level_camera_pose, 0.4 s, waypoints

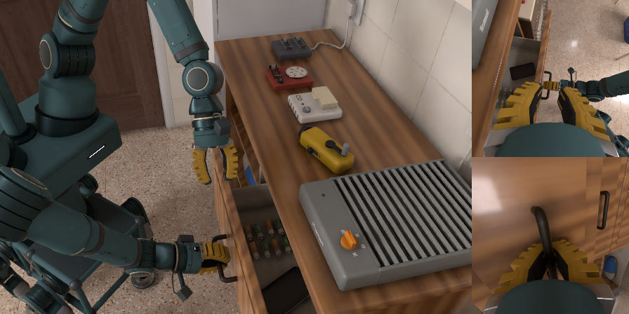R -34 845 551, 92 34 21, -33 94 -7, 0. L -41 599 586, 13 82 -56, -97 0 -23, 27. Camera 944, 0 68 73, 100 0 0
R492711388592534521467594493000 L490650396513582444403500477027

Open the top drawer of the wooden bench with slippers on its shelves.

R466711382 L490650396513582444403500477025
